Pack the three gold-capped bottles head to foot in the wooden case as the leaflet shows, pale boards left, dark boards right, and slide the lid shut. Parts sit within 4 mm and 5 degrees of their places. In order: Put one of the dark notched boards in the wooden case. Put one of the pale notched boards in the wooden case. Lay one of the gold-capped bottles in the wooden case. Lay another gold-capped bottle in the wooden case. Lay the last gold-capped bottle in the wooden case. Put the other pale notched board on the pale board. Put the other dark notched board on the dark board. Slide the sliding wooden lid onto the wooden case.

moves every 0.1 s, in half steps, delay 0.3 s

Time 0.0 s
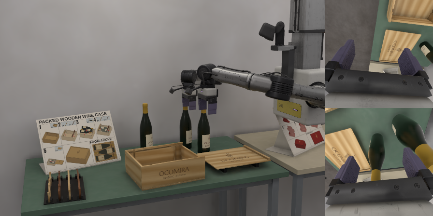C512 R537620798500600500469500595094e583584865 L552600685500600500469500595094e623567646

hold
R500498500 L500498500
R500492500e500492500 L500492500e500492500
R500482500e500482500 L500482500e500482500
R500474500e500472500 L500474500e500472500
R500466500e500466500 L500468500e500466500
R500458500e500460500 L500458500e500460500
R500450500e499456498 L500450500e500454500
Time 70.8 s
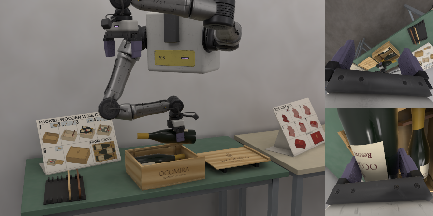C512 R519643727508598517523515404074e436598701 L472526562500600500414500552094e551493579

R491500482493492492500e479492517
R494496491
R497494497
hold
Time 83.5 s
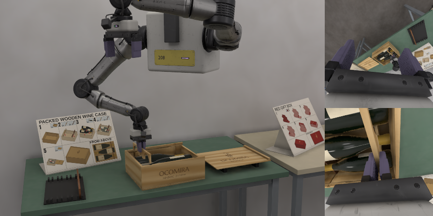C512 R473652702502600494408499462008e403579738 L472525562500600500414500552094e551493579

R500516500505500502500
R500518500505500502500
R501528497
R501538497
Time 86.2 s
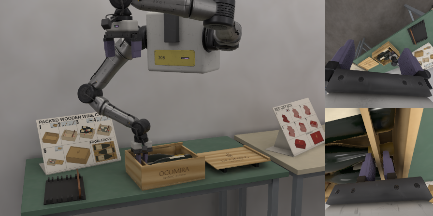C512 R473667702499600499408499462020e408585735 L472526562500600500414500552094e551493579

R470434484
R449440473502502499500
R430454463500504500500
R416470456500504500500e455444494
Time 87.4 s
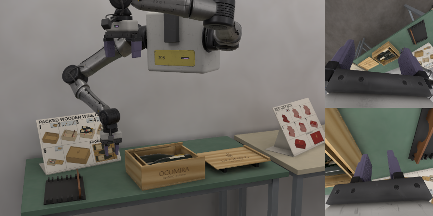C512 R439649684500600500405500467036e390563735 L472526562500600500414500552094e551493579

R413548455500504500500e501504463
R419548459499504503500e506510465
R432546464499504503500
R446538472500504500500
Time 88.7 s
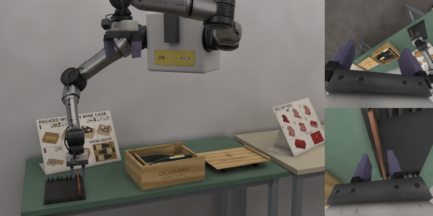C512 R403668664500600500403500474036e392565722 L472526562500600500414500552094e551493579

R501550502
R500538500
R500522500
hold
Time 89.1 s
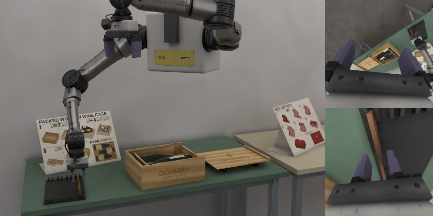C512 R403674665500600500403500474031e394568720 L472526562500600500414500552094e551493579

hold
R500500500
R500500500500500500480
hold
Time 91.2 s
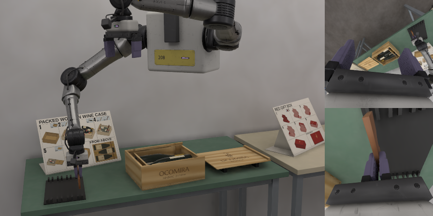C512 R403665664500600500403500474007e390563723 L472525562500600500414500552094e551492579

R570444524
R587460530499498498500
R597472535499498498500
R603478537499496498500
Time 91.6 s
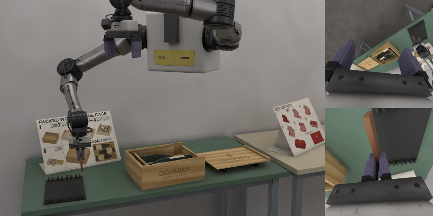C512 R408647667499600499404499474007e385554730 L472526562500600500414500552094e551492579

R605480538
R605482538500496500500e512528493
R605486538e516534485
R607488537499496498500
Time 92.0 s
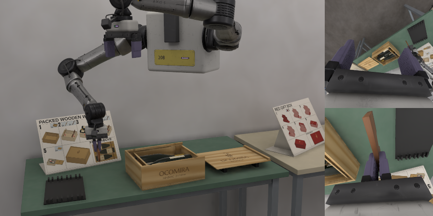C512 R427640674500600499404499472007e386555734 L472526562500600500414500552094e551492579

R605490538
R605494538497496499500
R605498538
R605502538
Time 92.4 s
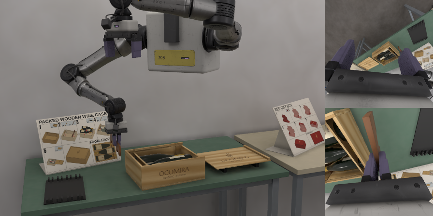C512 R449636682500600498405500470007e390562731 L472526562500600500414500552094e551493579

R605502538500496500500e559568475
R607506537e567570474
R605508536499496498500e574570480
R605512538e581568488
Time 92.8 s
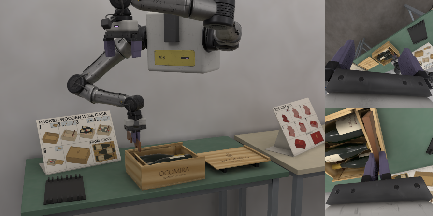C512 R471636690501600497405499468007e399575728 L472526562500600500414500552094e551492579

R603516539497496499500e587564492
R603518539e590558495
R603520539e594554498
R603522539500496500500e597546501
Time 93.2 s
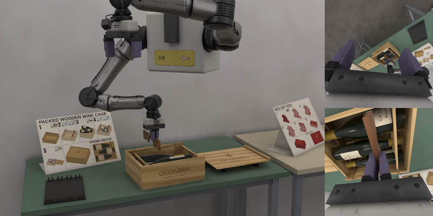C512 R490637696501600496406500466007e414590724 L472526562500600500414500552094e551493579

R600526536e593540502
R588524532499496498500
R575520526
R552514518
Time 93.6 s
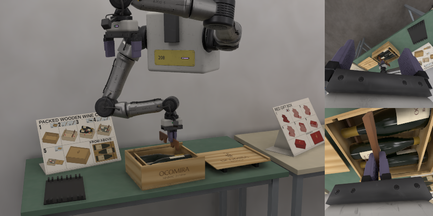C512 R514641706501600495407499464007e433601724 L472525562500600500414500552094e551492579

R533510513
R515506505
R505502502
hold
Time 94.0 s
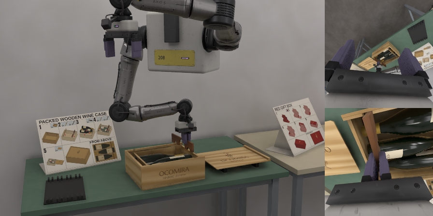C512 R530646711502600495407500462007e448606725 L472526562500600500414500552094e551493579

hold
R498504501498500501500
R498510501
R499516503
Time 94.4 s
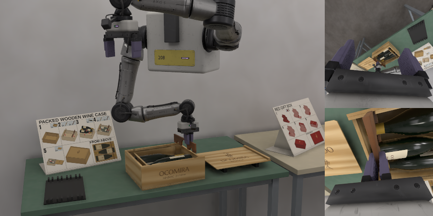C512 R532647712502600495407500462007e450606725 L472526562500600500414500552094e551493579

R499520503
R497520503501498502500
R497516503
R499514503503500501500
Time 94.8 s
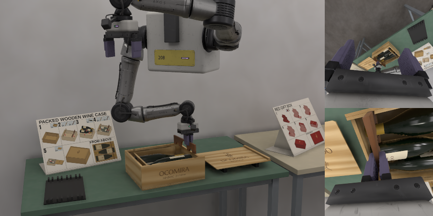C512 R531648712502600494407499462007e450606726 L472526562500600500414500552094e551493579

R500514500503500501500
R502512499505500502500e505500490
R502512499505500502500
R499514498505500502500
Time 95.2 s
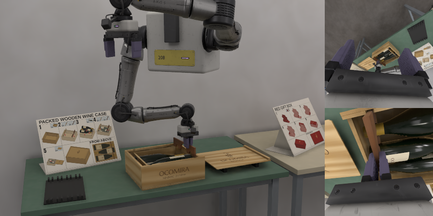C512 R531652713501600494408499462007e449606726 L472526562500600500414500552094e551493579

R500518500
R501526497503500501500
R501536497
R499546498
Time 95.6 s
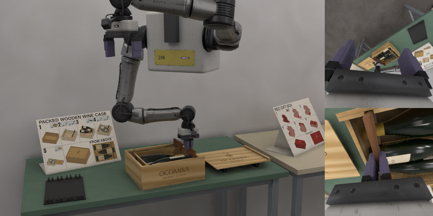C512 R531654712500600497408499462007e450607725 L472525562500600500414500552094e551492579

R500548500
R500536500
R500520500
hold
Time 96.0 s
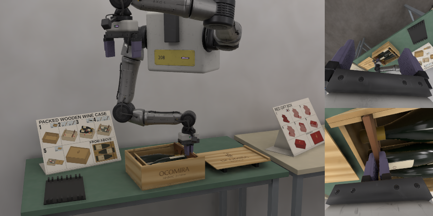C512 R531661712499600499408499461007e452607725 L472526562500600500414500552094e551492579

hold
hold
R500500500500500500513
hold
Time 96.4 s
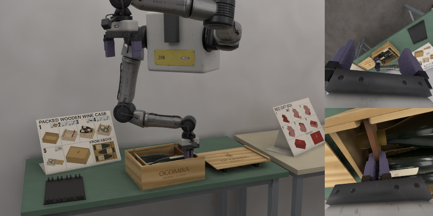C512 R531667712499600499408499462007e452607726 L472526562500600500414500552094e551492579

hold
hold
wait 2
R500496500
R500488500e497500493
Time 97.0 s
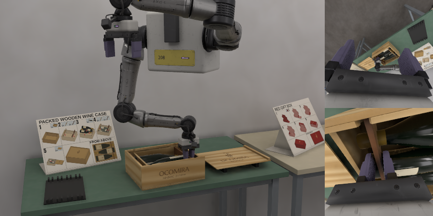C512 R531667712499600499408499462020e452607726 L472526562500600500414500552094e551492579

R500474500
R500460500
R500450500
R500448500
R500454500502500499500
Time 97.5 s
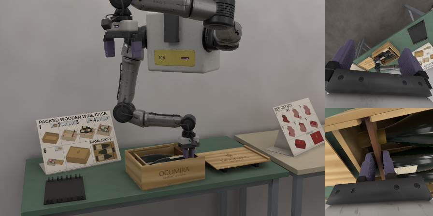C512 R531666712499600499408499462020e452607725 L472526562500600500414500552094e551493579

R500466500
R500480500
hold
hold
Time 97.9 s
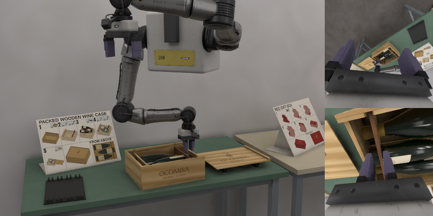C512 R531654712499600500408499461020e451607725 L472526562500600500414500552094e551492579

hold
B498502500
B493507500
B484514499
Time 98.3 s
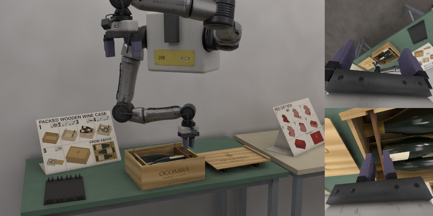C512 R531652712499600500408500462020e451607725 L472526562500600500414500552094e551493579

B475522499
B467529499
B460535498
B454539498
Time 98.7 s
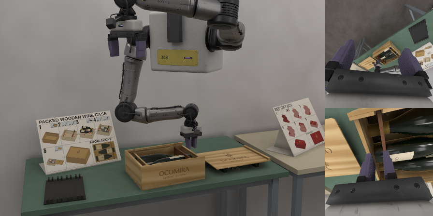C512 R536652714499600500408499462020e455607726 L476525564500600500414500552094e554493580

B450543498
B448545498
B447546498
B448545498
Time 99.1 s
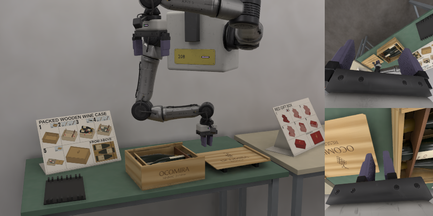C512 R558652721500600500407500462020e474607733 L497526571500600500415500552094e573492587

B449543498
B452540498
B458536498
B465531498
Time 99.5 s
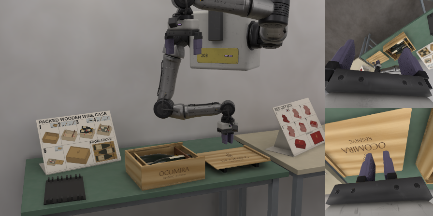C512 R582652729500600500407500463020e502607742 L521526579500600500415500553094e600492595

B471524499
B479517499
B489510500
hold
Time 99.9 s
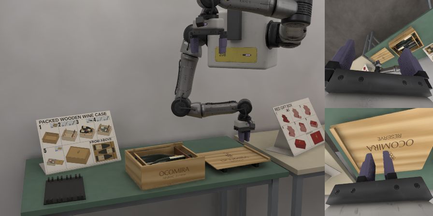C512 R605652735499600500407500463020e525607750 L543526587500600500415500553094e622493602

hold
hold
hold
hold
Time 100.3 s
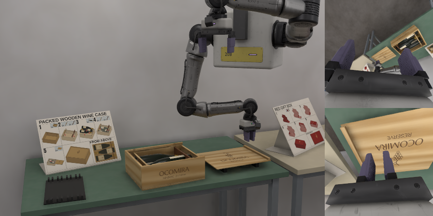C512 R612652738499600500407499463020e532607752 L550526589500600500415500553094e629493604

hold
R506504509500500500520
R512512519
R525522537
R536530553
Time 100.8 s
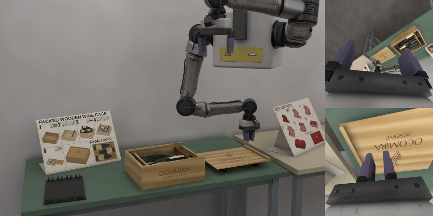C512 R612652738499600500407499463020e531607752 L549526589500600500415500553094e629493604

R546538568500502500500e540506536
R550544577e545504538
R548542573499502498500e544504536
R539534562e538502532
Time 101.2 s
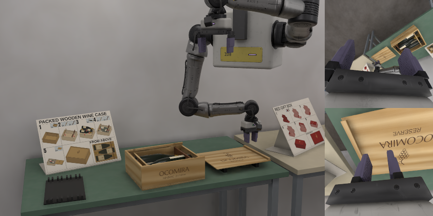C512 R616656745499600500407499463039e536608756 L549525589500600500415500553094e629493604

R528524545e528500523
R519514527e520498513
R510508513
hold
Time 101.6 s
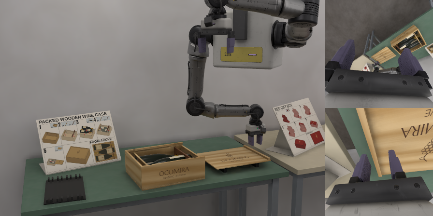C512 R626665759500600500407500465040e545608764 L549526589500600500415500553094e629493604

hold
hold
hold
hold
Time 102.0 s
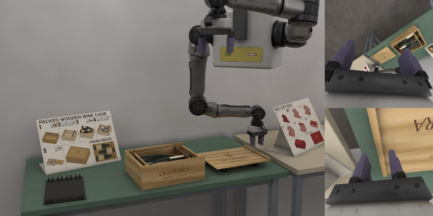C512 R628667763500600500406500465040e547608766 L549526589500600500415500553094e629492604

R497500499
hold
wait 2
R500510500
R500520500500500500485
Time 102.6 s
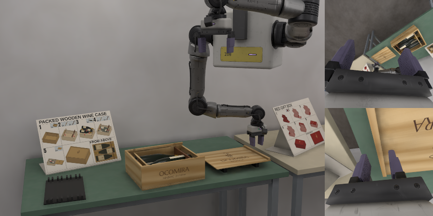C512 R628667763500600500407500464040e547608766 L549526589500600500415500553094e629492604

R500532500
R501540502
R498542501
R500534500
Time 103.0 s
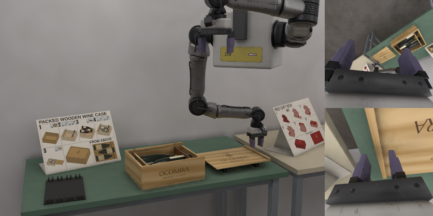C512 R628669763500600500407500465040e547608766 L549526589500600500415500553094e629492604

R499522498
R500512500
hold
hold
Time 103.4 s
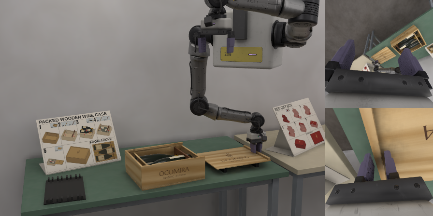C512 R628677763500600500407500464025e549608766 L549526589500600500415500553094e629492604

R502500499500502500475
Re502502493
hold
hold
hold
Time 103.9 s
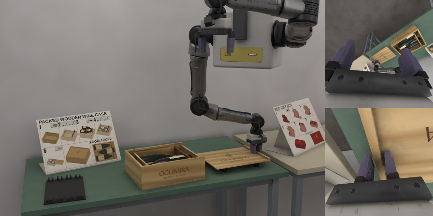C512 R628678763500600500406500465025e550608766 L549526589500600500415500553094e629492604

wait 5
R501500502
hold
hold
R501488502
R501472502
R498448501
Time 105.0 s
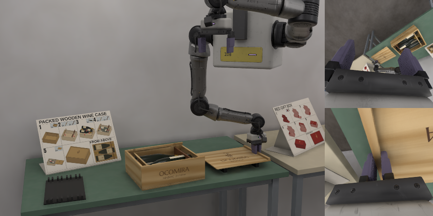C512 R628678763500600500406500465013e550608765 L549526589500600500415500553094e629493604

R499424498
R497406499e488498503
R493400498501498502500e488500498
R479416495499498503500e480498497
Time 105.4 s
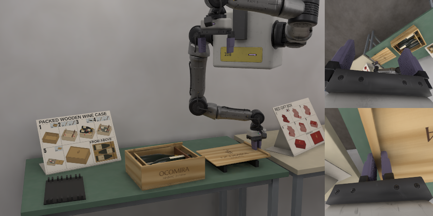C512 R628671763501600500406501465013e548608766 L549526589500600500415500553094e629493604

R463444493500496504500
R449484490498496505500
R445518487498496505500
R453538489
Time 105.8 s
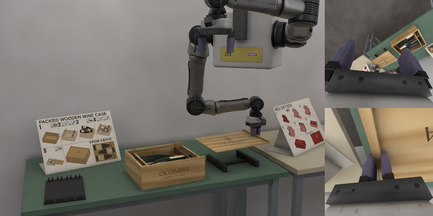C512 R625652763500600500407500464013e544608766 L549526589500600500415500553094e629493604

R464542490
R476536492500500504500
R483524494
R490510495
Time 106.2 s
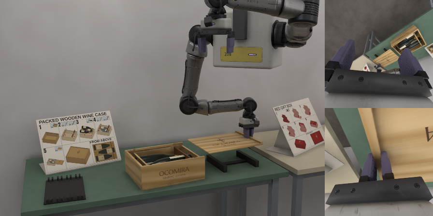C512 R616655761499600500407499462013e535607765 L549526589500600500415500553094e629492604

R492504497
R495500498
hold
hold
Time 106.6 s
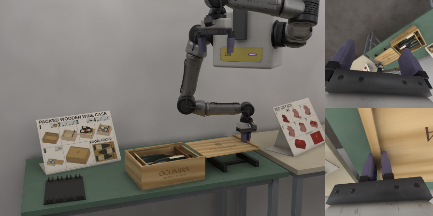C512 R612661759498600500407498462013e532606765 L549526589500600500415500553094e629492604

hold
R498498501
R495498498497500503500
R491498495
R491500493
R489500494e487498490
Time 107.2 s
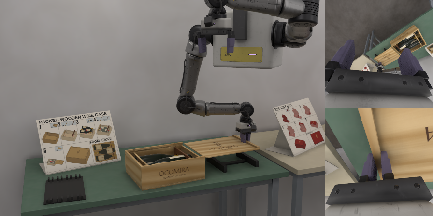C512 R611661759498600500407498462013e531606765 L549526589500600500415500553094e629492604

R488500496e486498491
R488498496
R490498495
R490498495
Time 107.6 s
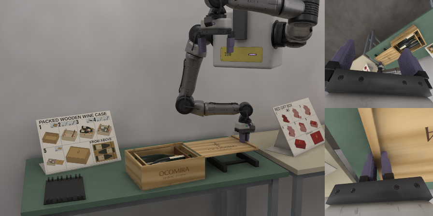C512 R610661758497600499407497462013e530606764 L549526589500600500415500553094e629492604

R489500494
R490498497
R495498498
hold
